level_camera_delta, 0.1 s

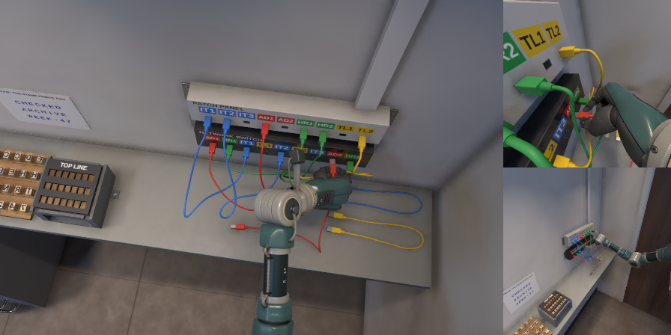R 187 1015 410, 16 69 70, 98 -2 -20, 2, tips 13 34 124, 16 58 126, 7 45 63, -11 43 56, -22 42 51. Base. Camera 2076, 0 93 38, 100 0 0

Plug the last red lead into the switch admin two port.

R499500502500500500498t503512496i503485494m500500500r500500500l500500500 B500500500
